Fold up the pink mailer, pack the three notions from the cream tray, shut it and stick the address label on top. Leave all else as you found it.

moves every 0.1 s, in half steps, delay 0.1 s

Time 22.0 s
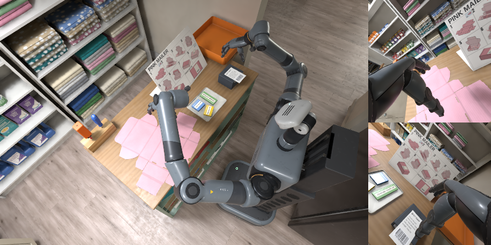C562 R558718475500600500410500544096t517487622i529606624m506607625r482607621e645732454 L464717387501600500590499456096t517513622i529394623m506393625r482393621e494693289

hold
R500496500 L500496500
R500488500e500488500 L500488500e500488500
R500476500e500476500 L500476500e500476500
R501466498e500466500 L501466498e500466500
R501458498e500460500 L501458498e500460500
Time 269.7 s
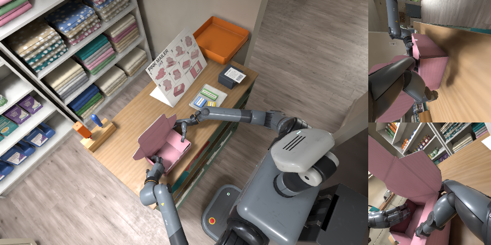C562 R471760374455521413414517548096t517490622i529607623m506607624r482607621e599732379 L444767331445568549433500425047t517480624i526422625m506413625r484420621e497736216

Rt493504499i501505497 Lm500504500
Rt493504500 Lm500505500
L499498502m500505500
Rt492502500 L500494504i500501500m500505500
Ri500501499 L499492506m500504500
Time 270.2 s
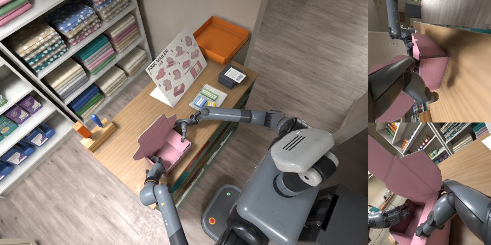C562 R471760374455521413414517548096t517490622i529608623m506607624r482607621e599732379 L444766332445568549433500425045t517483624i526422625m506420625r485422621e496736216

Ri500501500 L501492507
Ri500501500 L502492505
Ri500501499 L502492505
Ri500499500 L500490504
L502490505
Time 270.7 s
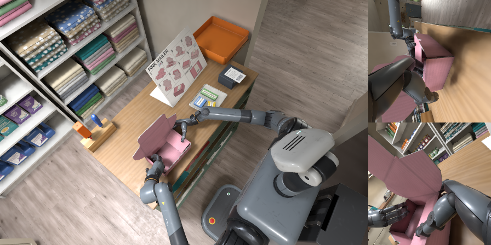C562 R471760374455521413414517548096t517490622i529606623m506607624r482607621e599732379 L445764333445568549433500425044t517483624i526423625m506423625r485422621e496736217

L503490503
L503490503
L499492502
Ri500505498
hold
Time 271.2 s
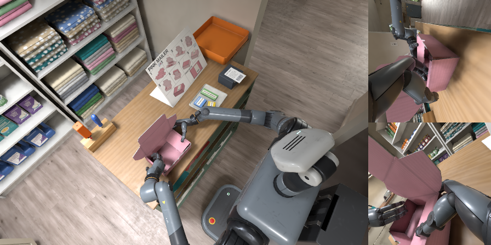C562 R471760374455521413414517548096t517490622i529603624m506607624r482607621e599732379 L445761334445568549433500425044t517483624i526423625m506423625r485422621e495736217

Ri501506498 L499502502
hold
hold
Ri500501500
Ri500498501
hold
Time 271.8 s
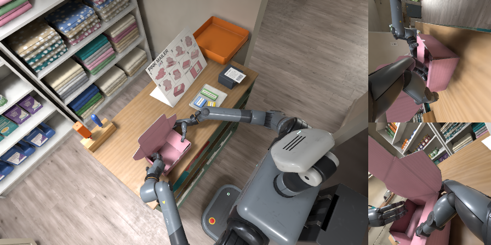C562 R471760374455521413414517548096t517490622i529608623m506607624r482607621e599732379 L445762334445568549433500425044t517483624i526423625m506423625r485422621e495736217

hold
hold
Ri500499500
hold
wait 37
L503494499490500489500t500495500i500505500m500505500r500505500
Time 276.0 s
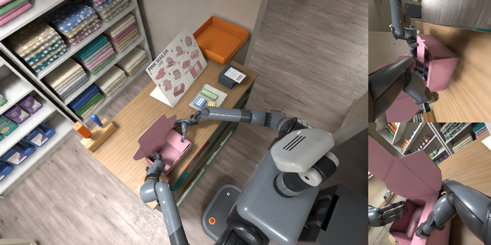C562 R471760374455521413414517548096t517490622i529606623m506607624r482607621e599732379 L445762334445568549433500425044t517483624i526423625m506423625r485422621e495736217

L506486496481498478500t500492499i500505499m500503499e474494519
L506482496478498475500t500498500i500503500m500502500r500502500e468492523
L508486497479500473500t500495499i500504499m500502499r500502500
L506486496477500472500t501488497i499508498m500505499
L504486495477498472500t500499500i500501500m500501500
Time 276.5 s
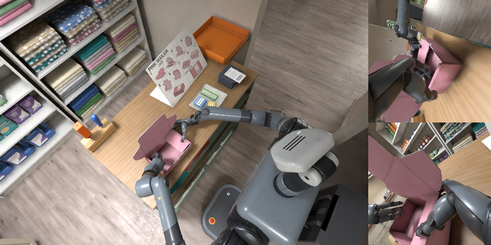C562 R472760374455521413414517548096t517490622i529606623m506607624r482607621e599732379 L447759332458582537434500425035t517478624i526428625m506426624r485426621e489734221

L503484497477498472500t499504501i500498501m500500501
L505486498477500472500m500499501
L505486498478500475500
L504486495478498475500t500501500i500499500
L504486495479498473500
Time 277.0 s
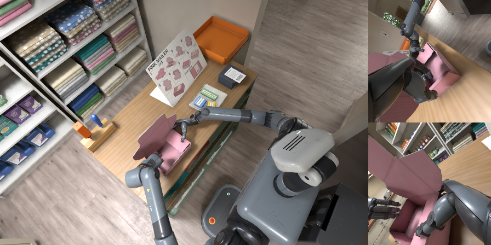C562 R471760374455521413414517548096t517490622i529606623m506607624r482607621e599732379 L450755330479596518434500425033t517478624i526429625m506428625r485428621e479729229

L502488495479500473500
L491494485483500479500
L481502474489500486500
L485510480493500492500
L493518492
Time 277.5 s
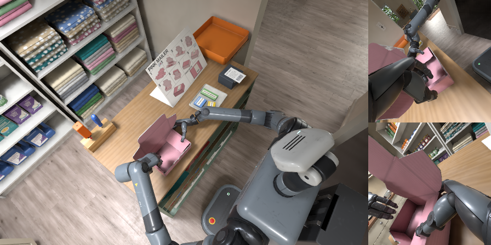C562 R471760374455521413414517548096t517490622i529606623m506607624r482607621e599732379 L450753326498600501435500424034t517478624i526428625m506428625r485428621e473725234

L497522501
L499522502
L499514502
hold
hold
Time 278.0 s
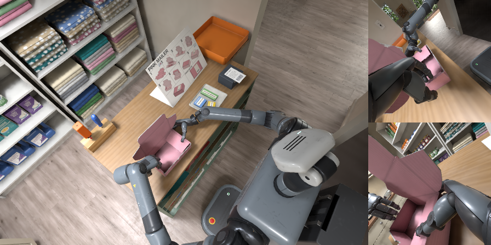C562 R472760374455521413414517548096t517491622i529606623m506607624r482607621e599732379 L449756325500600501435500424033t517478624i526429625m506429624r485428621e474725234

Ri500499500 Lm500498501
Ri500499501 Li500499500
Ri500499501
Ri500499501
Ri500499500
Li500498501m500497501
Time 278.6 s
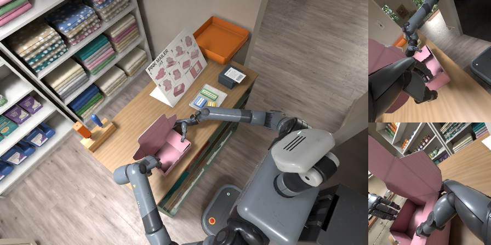C562 R472760374455521413414517548096t517491622i529605624m506607624r482607621e599732379 L449756325500600501435501424033t517478624i526429624m506429624r485428621e474726234

hold
Ri500503499
Lm500497501
Ri501505498
Lm500497501
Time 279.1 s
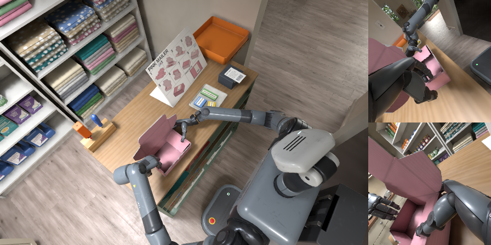C562 R472760374455521413414517548096t517491622i529604624m506607624r482607621e599732379 L449756325500600501435501424033t517478624i526428625m506429624r485428621e474726234

Li500498500
hold
hold
Ri500505498 Lm500496501
hold
Rt493502500i501506498
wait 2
Ri500499500
Lm500497502
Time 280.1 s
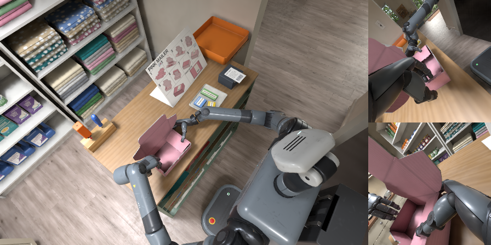C562 R472760374455521413414517548096t517490622i529609622m506607624r482607621e599732379 L449756325500600501435500424034t517478624i526428625m506428624r485428621e474726234

Ri500498501
Rt493503500
Lm500496502
Rt493504500 Li500500501
Ri500501500
